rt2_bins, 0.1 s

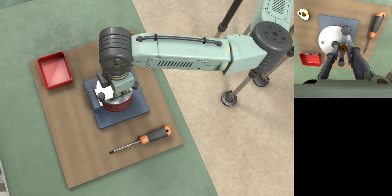R 822 101 935, 0 0 -100, 0 100 0, 23. Base. Camera 941 377 1752, -21 -25 -95, -88 48 7

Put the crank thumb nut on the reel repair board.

0 128 128 128 128 128 174 218 128 128 128
